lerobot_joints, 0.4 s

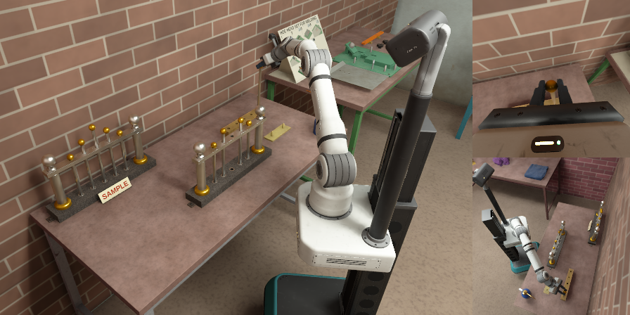R joints 77 48 59 45 38 118, 345 -783 1088, 57 -51 -65, -67 -74 0, 24. Torso joints 492. Base. Camera 307 1081 1864, 7 -81 -58, -100 -9 1
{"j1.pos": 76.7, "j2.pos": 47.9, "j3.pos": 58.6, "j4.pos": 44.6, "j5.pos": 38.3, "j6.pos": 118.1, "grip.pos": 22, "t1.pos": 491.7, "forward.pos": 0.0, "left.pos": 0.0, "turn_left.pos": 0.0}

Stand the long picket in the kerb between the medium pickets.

{"j1.pos": 76.5, "j2.pos": 44.9, "j3.pos": 56.0, "j4.pos": 40.5, "j5.pos": 42.7, "j6.pos": 123.3, "grip.pos": 0, "t1.pos": 491.8, "forward.pos": 0.2, "left.pos": 0.0, "turn_left.pos": 0.0}
